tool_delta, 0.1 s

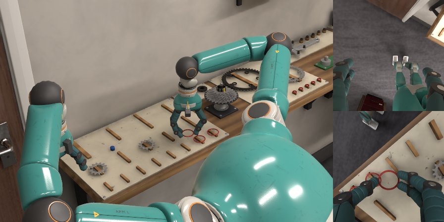R 23 1011 1470, -2 100 0, -100 -2 -3, 34, tips 0 -27 145, 12 24 147, -12 23 146. L -280 808 980, 0 100 0, 50 0 87, 126, tips 0 75 145, 12 -74 147, -12 -74 147. Base. Camera 1913, -3 53 85, 100 5 0

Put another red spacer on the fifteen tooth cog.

R459475474500501500486t500507497i500495498m500494498 L500500500 B500500500
